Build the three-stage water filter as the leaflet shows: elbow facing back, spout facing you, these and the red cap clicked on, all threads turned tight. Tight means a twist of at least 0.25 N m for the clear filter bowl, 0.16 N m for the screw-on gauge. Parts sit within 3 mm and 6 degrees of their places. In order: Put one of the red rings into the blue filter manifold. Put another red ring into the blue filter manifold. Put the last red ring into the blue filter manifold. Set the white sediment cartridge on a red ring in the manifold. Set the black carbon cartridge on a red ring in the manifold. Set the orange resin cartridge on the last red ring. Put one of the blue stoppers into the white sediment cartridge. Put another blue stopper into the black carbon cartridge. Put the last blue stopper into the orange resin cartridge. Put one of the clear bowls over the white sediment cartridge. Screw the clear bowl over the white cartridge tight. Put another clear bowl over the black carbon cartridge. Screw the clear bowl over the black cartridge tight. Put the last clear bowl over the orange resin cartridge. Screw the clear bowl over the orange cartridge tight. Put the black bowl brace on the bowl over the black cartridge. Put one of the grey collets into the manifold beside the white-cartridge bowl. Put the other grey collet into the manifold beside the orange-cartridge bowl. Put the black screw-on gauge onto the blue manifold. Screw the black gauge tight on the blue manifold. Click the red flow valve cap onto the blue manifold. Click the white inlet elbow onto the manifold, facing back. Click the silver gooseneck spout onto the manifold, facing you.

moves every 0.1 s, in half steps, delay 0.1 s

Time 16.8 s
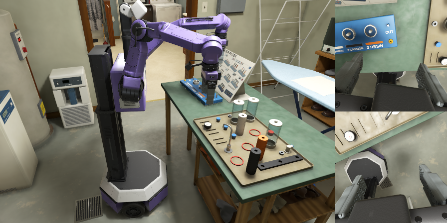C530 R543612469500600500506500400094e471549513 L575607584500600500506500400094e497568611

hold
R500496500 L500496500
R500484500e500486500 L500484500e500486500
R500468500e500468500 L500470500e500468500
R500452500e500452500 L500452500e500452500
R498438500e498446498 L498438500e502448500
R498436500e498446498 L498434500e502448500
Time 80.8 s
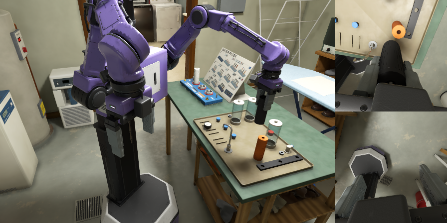C530 R481582355500600500443500418094e452519433 L598613454501600499533499406039e537533506

L519494647
L515496650
L511496651500498500500
L507496652
L503494651
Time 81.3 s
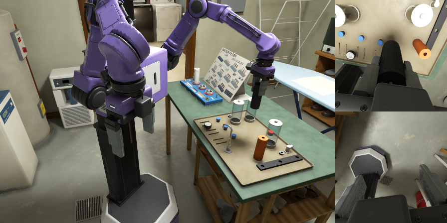C530 R481582355500600500443500418094e452519433 L603612485500600499534499406039e535526525

L499496651502498502500
L495496650e473492585
L488500650e464486552
L485500650502498500500e456480505
L481502651502498500500e457478472
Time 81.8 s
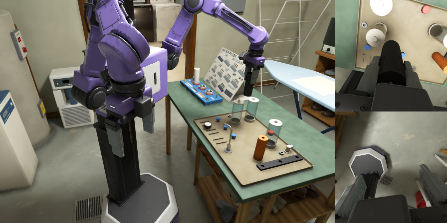C530 R481582355500600500443500418094e452519433 L602612516500600499535499406039e530523542

L478504648502496500500e469484468
L473512645e482492481
L471522645e493498495
L467530644e500502508
L464532640502498500500e508504511
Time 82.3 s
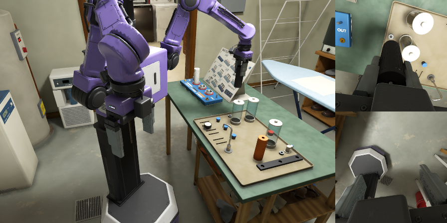C530 R481582354500600500443500418094e452519433 L598614546500600499537499407039e524520539

L459534635e517506505
L457532634502498500500e526510497
L452532631e534514495
L450532631502498500500e541518500
L447532628e546522505
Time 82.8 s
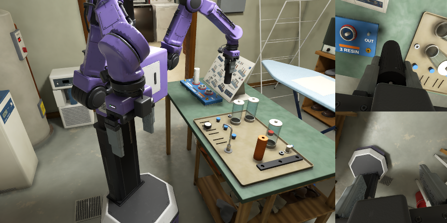C530 R481582355500600500443500418094e452519433 L588622577500600499538499407039e529522541

L445532626502498500500e549528510
L442532623e552532516
L439532619502498502500e556538523
L436532616e550538534
L434532614e544542544
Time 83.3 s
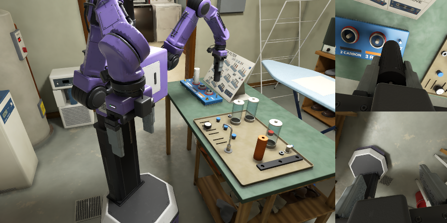C530 R481582355500600500443500418094e452519433 L577629602500600499539499408039e539529545

L435534608502498500500e530538555
L435534601e526540558
L442534586502498500500e521538553
L452530565e515532544
L468522541
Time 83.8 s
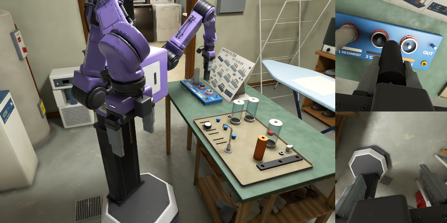C530 R481582355500600500443500418094e452519433 L564636623500600499540499408039e544536556

L482510522
hold
hold
L500500500
hold
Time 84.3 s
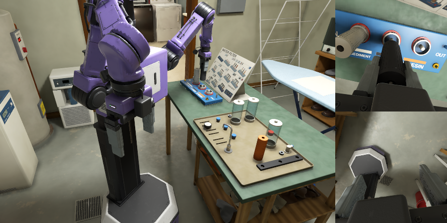C530 R481582355500600500443500418094e452519433 L561638627500600500540500408039e545538559

L500502500
L500518500
L500536500
L500546500
L498544500
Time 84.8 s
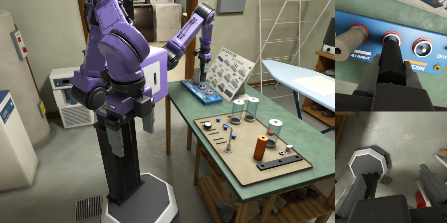C530 R481582355500600500443500418094e452519433 L561643627500600500540500408039e546540561

L500528500
hold
hold
hold
hold
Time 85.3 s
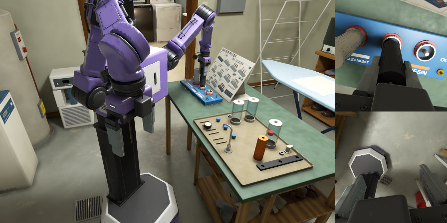C530 R481582355500600500443500418094e452519433 L561647627500600500540500408039e546541562

hold
L498502500
L498506498500500498500
L498510498
L500512498
L500514500
L500514500
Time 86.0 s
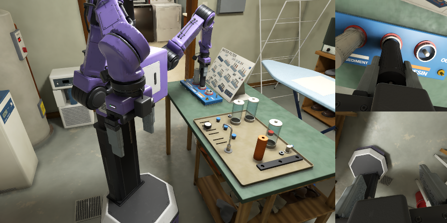C530 R481582355500600500443500418094e452519433 L561648627501600500540499408039e546541563

L500514500
L500514498
L500514498
L500514500
L500514500
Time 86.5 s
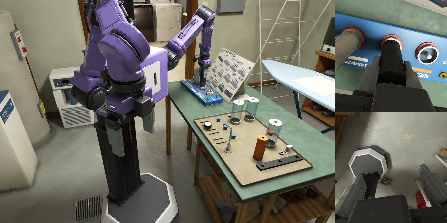C530 R481582355500600500443500418094e452519433 L561652627501600500540499408039e546543564

L500514500
L498512500
L498512500
L500510500
hold
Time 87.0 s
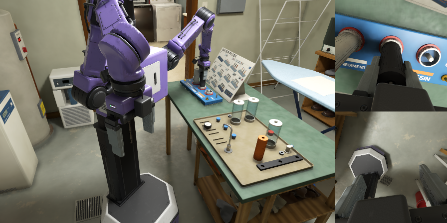C530 R481582355500600500443500418094e452519433 L561655627501600500540499408039e547544566

hold
L500502500500500500517
hold
hold
hold
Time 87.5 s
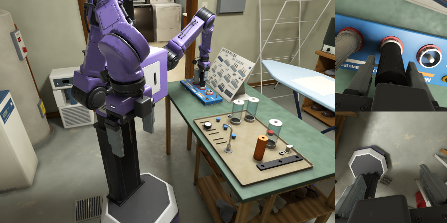C530 R481582355500600500443500418094e452519433 L561656627501600500540499408056e547545566

L500498498
L500472498
L500434498
L502398498
L505380493e483452446
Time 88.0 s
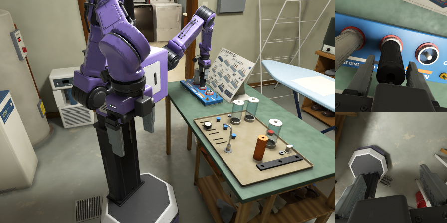C530 R481582355500600500443500418094e452519433 L561647627501600500540500408056e545541562

L517394476e490458441
L535422454e497468435
L555458429e504478432
L567484410498502500500e510486429
L570500397
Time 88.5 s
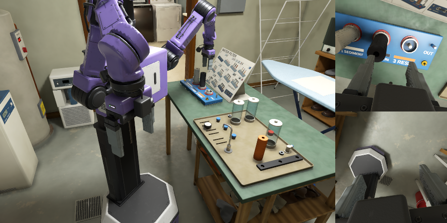C530 R481582355500600500443500418094e452519433 L569632617501600500540500408056e545534549

L571504389
L570506385500502500500
L568506384
L565508380e504502423
L562508379498502500500e500504424
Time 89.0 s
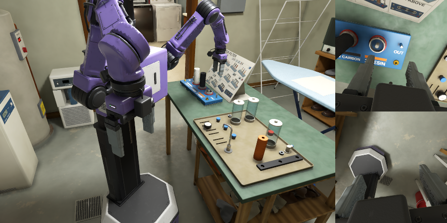C530 R481582355500600500443500418094e452519433 L582633596501600500539500408056e546533536

L560508375e499506425
L557506374498504500500e493506426
L555506370e491508426
L552506367
L549506365
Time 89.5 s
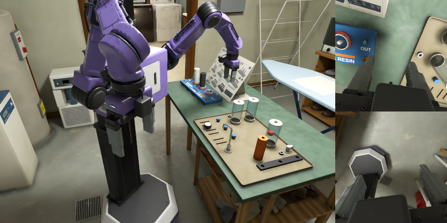C530 R481582355500600500443500418094e452519433 L595635567500600500537500407056e545535517

L547506363
L543506362500502500500
L538506361e480518435
L534508358e480520435
L531508357498502498500e479522439
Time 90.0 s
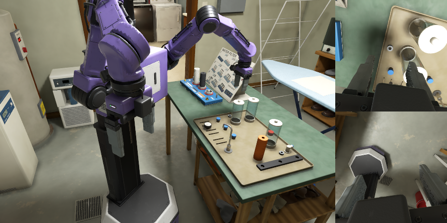C530 R481582355500600500443500418094e452519433 L603636541500600501537501407056e542537505

L525508356e478522443
L523506356498502498500e478518452
L517508355498504500500e484508471
L514508354e490500490
L510510355e495498497
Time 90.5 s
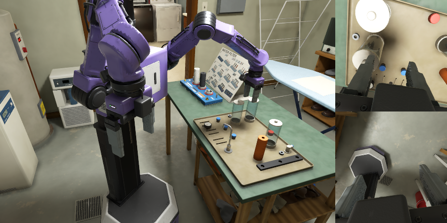C530 R481582355500600500443500418094e452519433 L609638508500600500535500406056e537541494

L507510356e499504496
L502512354500502500500e502510491
L498514355e505518487
L494516356e509522486
L490518357498502498500e511526483
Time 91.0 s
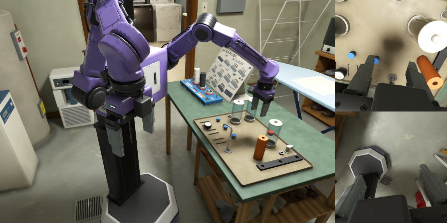C530 R481582355500600500443500418094e452519433 L609641477500600501534501406056e538544491

L485520362e514532481
L483520369498502500500e517536482
L483518389498502500500e515534483
L486514413e509530484
L490508445
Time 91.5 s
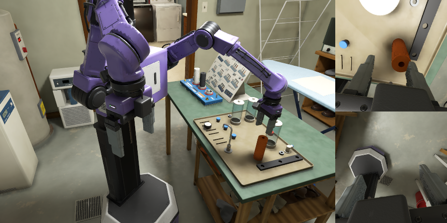C530 R481582355500600500443500418094e452519433 L606644454500600500533500406056e540549488

L494504473
hold
hold
hold
L500530500
L500558500
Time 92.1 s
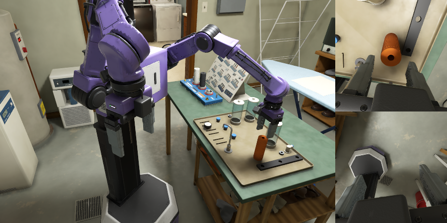C530 R481582355500600500443500418094e452519433 L605645449500600500532500405056e541552486

L500580502
L502582502
L502570502
L500552500
L500530500
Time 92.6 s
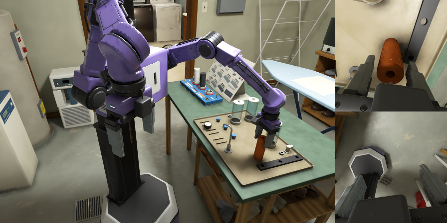C530 R481582355500600500443500418094e452519433 L606660449500600500532500405056e545561484

hold
hold
hold
hold
L498500500500500500460
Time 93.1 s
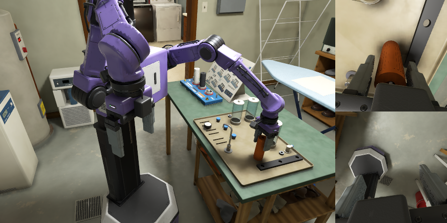C530 R481582355500600500443500418094e452519433 L606663449500600500532500405056e545562484

L498500500500500500460
L498500500500500500460
L500500500500500500490
L500478500500500500490
L500438500500500500490
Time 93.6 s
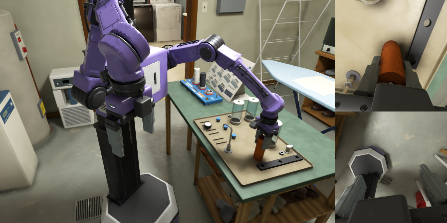C530 R481582355500600500443500418094e452519433 L605663449500600500532500405038e545562484

L501400506
L502374520
L506378548
L511394581
L513412612
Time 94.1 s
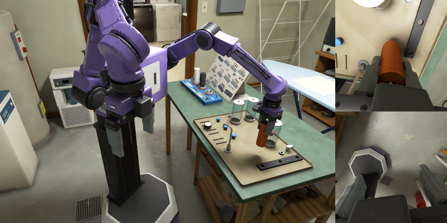C530 R481582354500600500443500418094e452519433 L606642453501600500532499405038e541550488

L513424628
L510428635e481434563
L506430636
L502430635
L498430635
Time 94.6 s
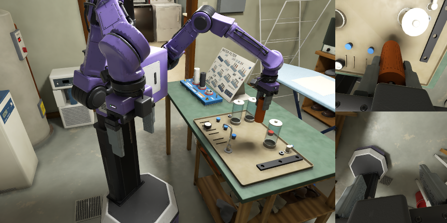C530 R481582355500600500443500418094e452519433 L609627479500600499532499405038e537536501

L496430636
L492432637
L486440640
L483452643
L477470646
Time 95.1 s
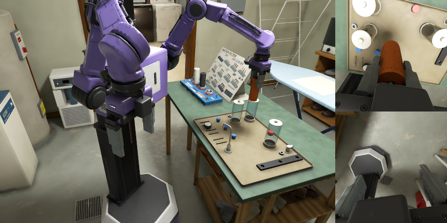C530 R481582355500600500443500418094e452519433 L607612510500600499532499405038e530524519

L473490647
L470508647e483488536
L465522644e489496508
L462530641e499502488
L459536637e511508483
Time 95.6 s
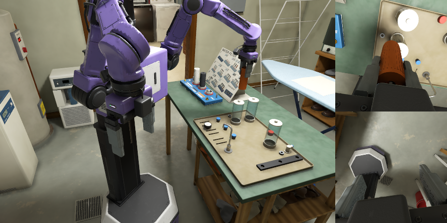C530 R481582355500600500443500418094e452519433 L601614540500600499532499405038e527521526

L457540634e522512487
L452542633e528514496
L450542631e529512512
L447542628e531514522
L444542624e533514532
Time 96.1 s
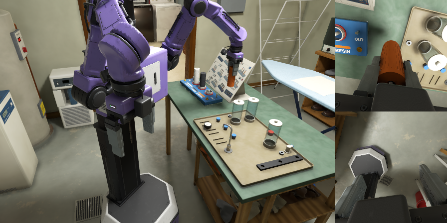C530 R481582355500600500443500418094e452519433 L592621564500600499532499405038e531523526

L441542621e528514545
L439544619e529516551
L436544616e530518555
L436544612e528520557
L436542603e531524553
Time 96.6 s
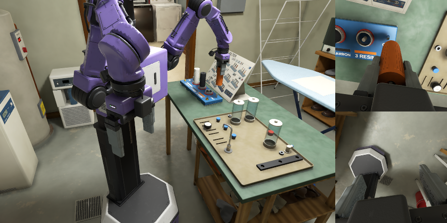C530 R481582355500600500443500418094e452519433 L580631589500600499532499405038e537526536

L443540590e527524550
L453534569e519520543
L469524545
L483512524
hold
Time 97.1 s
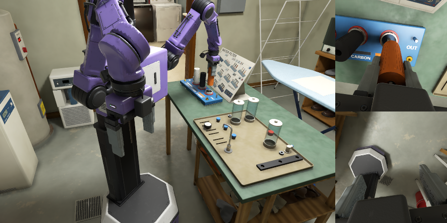C530 R481582355500600500443500418094e452519433 L570638605500600499533499405038e541530546

hold
hold
hold
L500520500
L498538500
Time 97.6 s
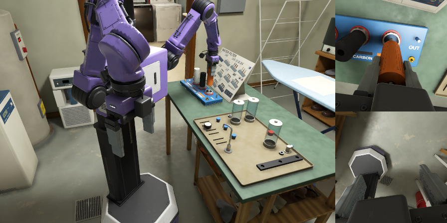C530 R481582355500600500443500418094e452519433 L570639605500600500532500405038e542531547

L498548500
L498544500
L500528500
L500514498
hold
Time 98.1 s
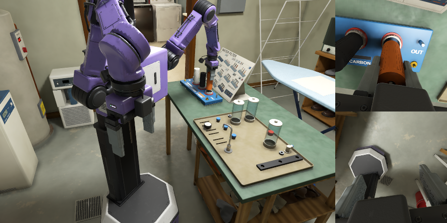C530 R481582355500600500443500418094e452519433 L570647605500600500532500405038e544534551

hold
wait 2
L500502500
L500506500
L500510500
L500512500
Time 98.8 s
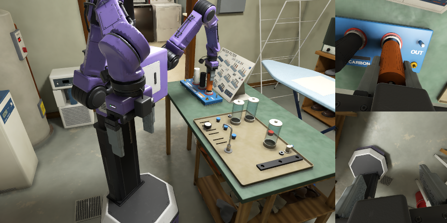C530 R481582355500600500443500418094e452519433 L570648605500600500533500405038e544534551

L500514500
L500514500
L500512500
L500512500
L500514500
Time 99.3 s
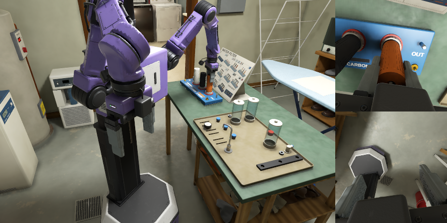C530 R481582355500600500443500418094e452519433 L570651605500600500533500405038e545535553

L498514500
L498514500
L500514500
L500514500
L500512500
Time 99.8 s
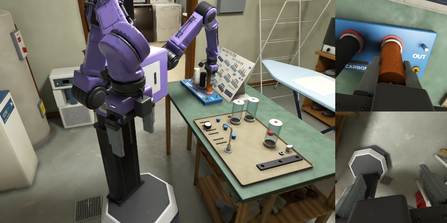C530 R481582355500600500443500418094e452519433 L570653605500600500532500405038e546536554

L500510500
L500506500
hold
hold
hold
L500502500500500500518
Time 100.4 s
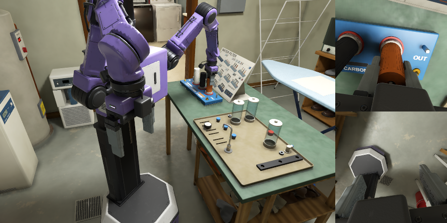C530 R481582355500600500443500418094e452519433 L570655605500600500532500405038e547537555

hold
hold
hold
L500498500
L500470498
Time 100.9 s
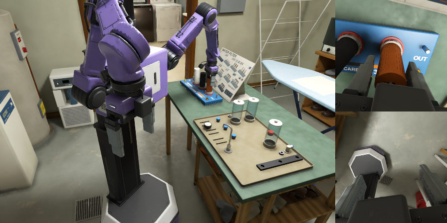C530 R481582355500600500443500418094e452519433 L570656605500600500532500405056e547538555

L500430498
L501392496e470456443
L503374493
L513388473
L528418447
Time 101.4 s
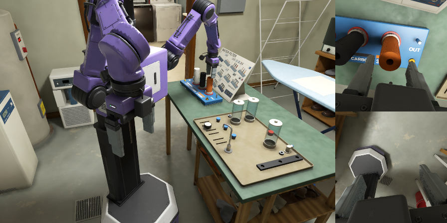C530 R481582355500600500443500418094e452519433 L571636604501600500532500405056e541530545

L546456417
L559488394
L567508380e506504423
L567516373e511510424
L569518371500502500500e509514427
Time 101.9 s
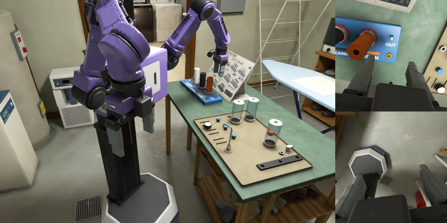C530 R481582355500600500443500418094e452519433 L581632586500600500532500405056e539528533

L569518371e508516431
L567518373e507518437
L566516378e508520441
L556514394e507520454
L546512417e507516464
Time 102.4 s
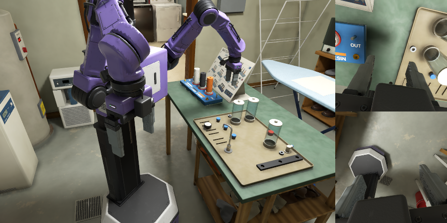C530 R481582355500600500443500418094e452519433 L595635560500600501532501405056e541531518

L528508447e504512481
L515504472e502506491
Le502502498
hold
hold
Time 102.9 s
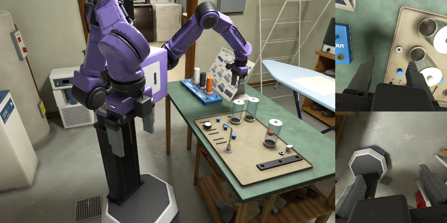C530 R481582355500600500443500418094e452519433 L600637551500600501532501405056e542534513

hold
B498500502
B490500514
B478499532
R497496507 L495498507 B467499547
L492496512498500498500 B462498552
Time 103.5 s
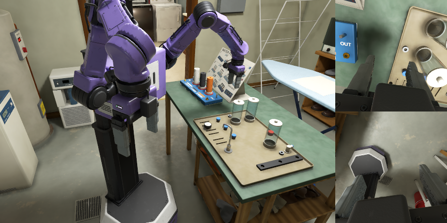C530 R486583359500600501449500414094e450519438 L591637563500600501538501408056e533534525

B464498550
B472499539
B485500519
L508502490
R506506491 L510502490
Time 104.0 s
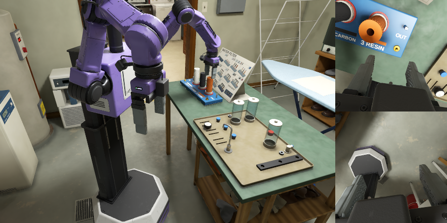C530 R489581374501600500461500408094e446519445 L566636590501600499550499413056e518533541

hold
L498500502
hold
hold
hold
